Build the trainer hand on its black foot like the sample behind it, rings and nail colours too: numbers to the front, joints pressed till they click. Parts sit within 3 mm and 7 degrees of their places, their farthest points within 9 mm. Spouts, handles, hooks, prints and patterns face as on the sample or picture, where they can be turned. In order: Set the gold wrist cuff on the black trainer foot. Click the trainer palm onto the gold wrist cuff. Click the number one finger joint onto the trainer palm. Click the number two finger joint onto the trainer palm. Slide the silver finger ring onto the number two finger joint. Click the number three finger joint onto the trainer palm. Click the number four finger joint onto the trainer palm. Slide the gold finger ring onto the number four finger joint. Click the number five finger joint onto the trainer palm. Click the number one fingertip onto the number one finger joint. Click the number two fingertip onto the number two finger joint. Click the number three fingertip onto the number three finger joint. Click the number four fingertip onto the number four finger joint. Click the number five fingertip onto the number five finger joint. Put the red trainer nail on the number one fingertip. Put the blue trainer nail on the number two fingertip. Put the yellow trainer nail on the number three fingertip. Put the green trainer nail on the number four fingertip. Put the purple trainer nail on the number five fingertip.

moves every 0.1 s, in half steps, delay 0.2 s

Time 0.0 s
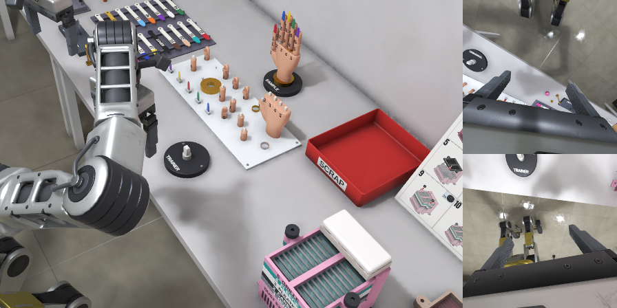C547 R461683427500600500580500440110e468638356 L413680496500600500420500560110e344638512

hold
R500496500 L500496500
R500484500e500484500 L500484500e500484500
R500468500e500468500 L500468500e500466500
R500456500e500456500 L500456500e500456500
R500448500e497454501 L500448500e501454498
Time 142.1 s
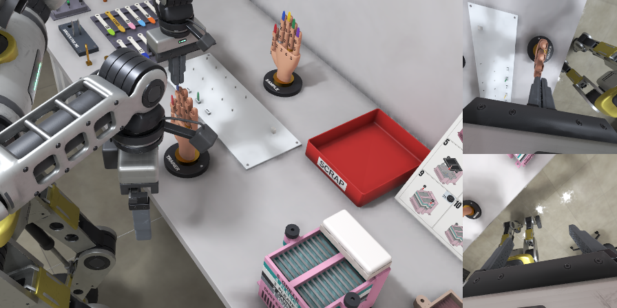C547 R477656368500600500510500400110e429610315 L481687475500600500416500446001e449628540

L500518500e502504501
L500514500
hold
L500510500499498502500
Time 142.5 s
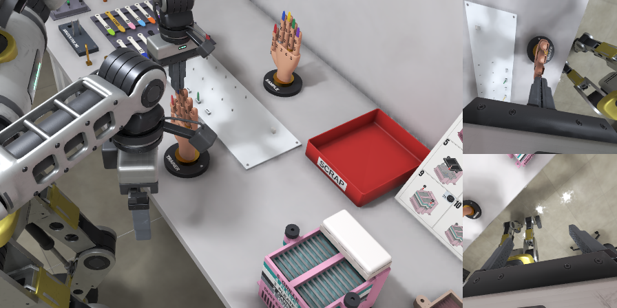C547 R477656368500600500510500400110e429610315 L481690475500600500416500446001e449628540

hold
hold
L500506500
L500502500500500500515
hold
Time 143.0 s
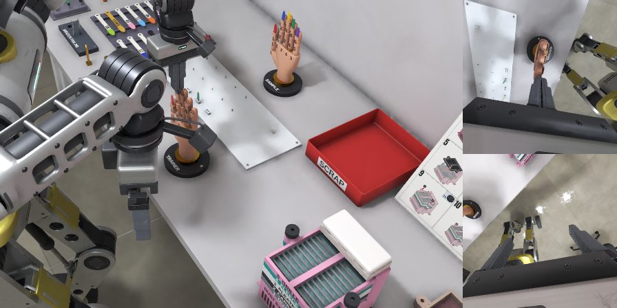C547 R477656368500600500510500400110e429610315 L481690475500600500416500445001e449628540

hold
hold
L500496500
L502488501
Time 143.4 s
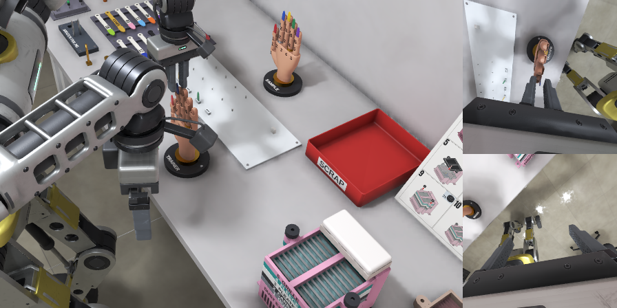C547 R477656368500600500510500400110e429610315 L481690475500600500416500445016e449629540

L501480506
L499470519
L496470538
L495500562
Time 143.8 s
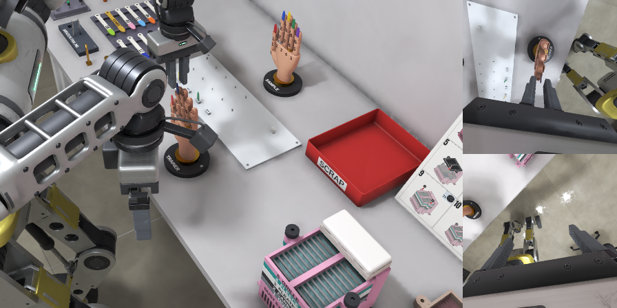C547 R477656368500600500510500400110e429610315 L481687476500600500416500445016e449628540

L494538578
L495558583
L495562583e442540541
L495560583e442536533
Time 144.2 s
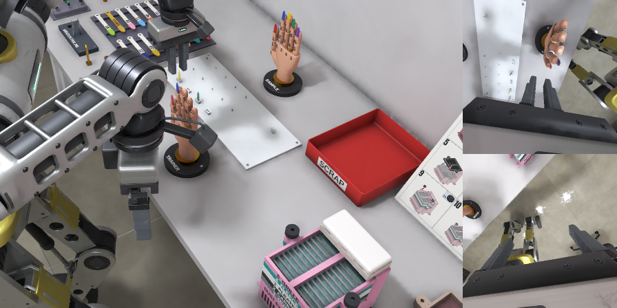C547 R477656368500600500510500400110e429610315 L480690490500600500416500445016e440632547

L494560585
L494560585
L495560583
L495560583
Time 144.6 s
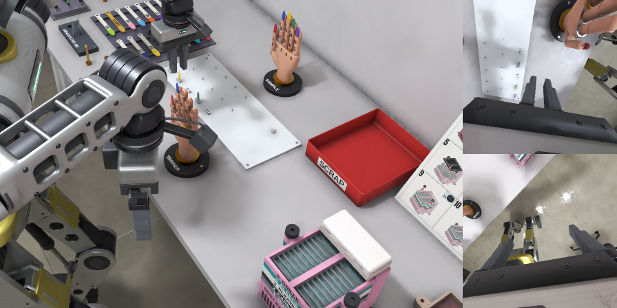C547 R477656368500600500510500400110e429610315 L479703508500600499416500445016e427641555

L495560583
L495560583
L494558580
L496552572
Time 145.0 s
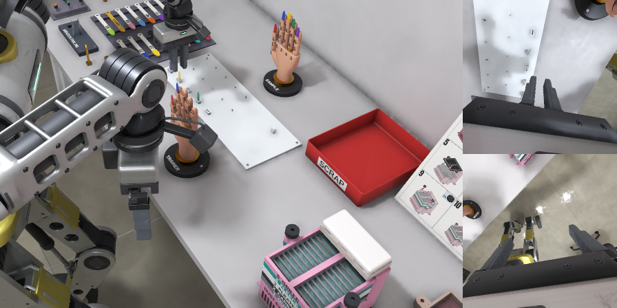C547 R477656368500600500510500400110e429610315 L478716526500600499416499445016e417648559

L496542560
L498528542
L499518526
L499508512
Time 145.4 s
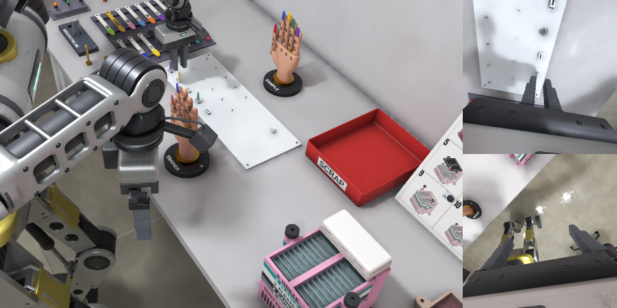C547 R477656368500600500510500400110e429610315 L477726540500600500416500445016e411651560

hold
L500500500
L500500500500502500500
hold
L500500500500500500500
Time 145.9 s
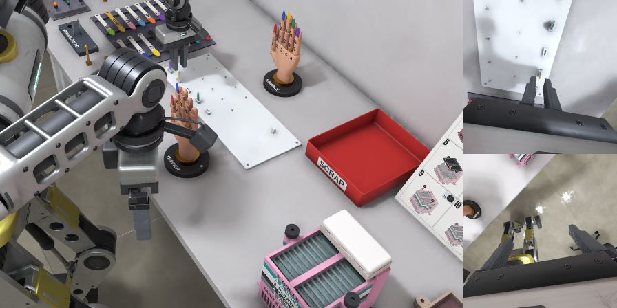C547 R477656368500600500510500400110e429610315 L477728543500600500416500445016e411651560

hold
L500506500
L500514500
L500522500
L500526500
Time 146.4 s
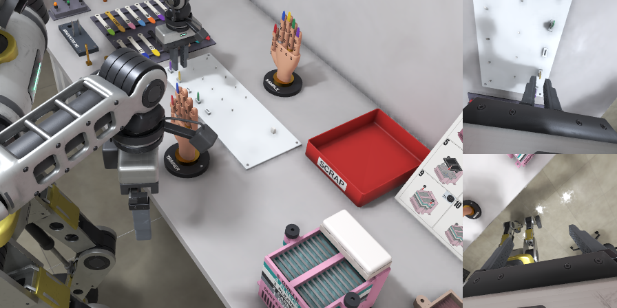C547 R477656368500600500510500400110e429610315 L477728543500600500416500446016e411651560

L500522500
L500516500
L501508498
hold
